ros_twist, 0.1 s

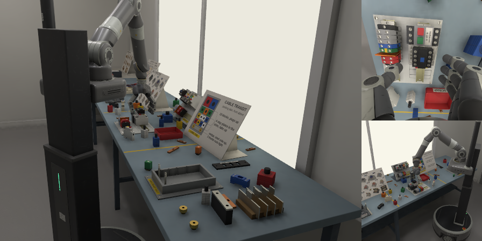R 542 213 105, 1 0 -100, 87 -48 1, 96, tips 0 -60 176, 30 59 178, 0 59 178, -30 59 179. Base. Camera -770 -1126 608, 75 59 -29, 62 -78 3

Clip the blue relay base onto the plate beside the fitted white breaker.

twist: {linear: {x: -0.008, y: -0.030, z: 0.090}, angular: {x: 0.00, y: 0.00, z: -0.09}}
gripper: {position: 0.097}
thumb: {thumb_x: 0.000, thumb_y: -0.010, thumb_z: 0.001}
index: {index_x: 0.000, index_y: 0.571, index_z: -0.150}
middle: {middle_x: 0.000, middle_y: 0.000, middle_z: 0.000}
ring: {ring_x: 0.000, ring_y: 0.568, ring_z: -0.150}
cmd_vel: {linear: {x: 0.000, y: 0.000}, angular: {z: 0.00}}
